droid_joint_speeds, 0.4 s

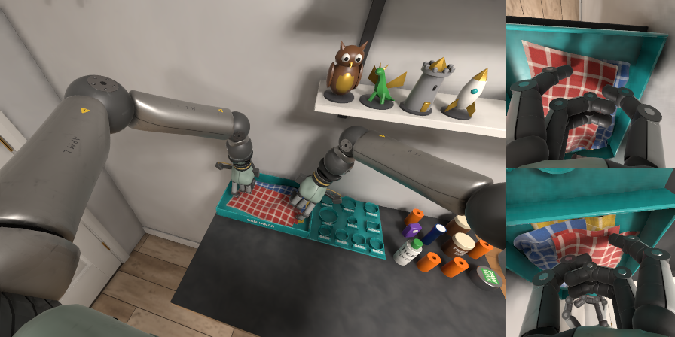R joints 82 12 -96 62 -65 13 -38, 609 31 45, -7 38 -92, -100 -3 6, 0, tips 0 -8 137, 23 33 146, 0 -20 106, -23 -21 107. L joints 99 30 -123 85 -55 0 -35, 640 216 39, 21 0 -98, 98 -1 21, 0, tips 0 25 139, 23 -33 147, 0 20 110, -23 20 110. Torso joints 790. Base. Camera 136 27 651, 69 22 -69, 31 -95 0

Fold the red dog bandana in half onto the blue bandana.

[0.00, -0.05, -0.02, -0.09, -0.02, 0.07, -0.03, 1.00, 0.000, 0.000, 0.000, 0.000, 0.000, 0.000, 0.000, 0.000, 0.000, 0.000, 0.000, 0.000, -0.01, 0.00, 0.00, 0.00, 0.00, 0.00, 0.00, 1.00, 0.000, -0.003, -0.004, 0.000, 0.000, 0.000, 0.000, 0.000, 0.000, 0.000, 0.000, 0.000, 0.000, 0.000, 0.000, 0.000]
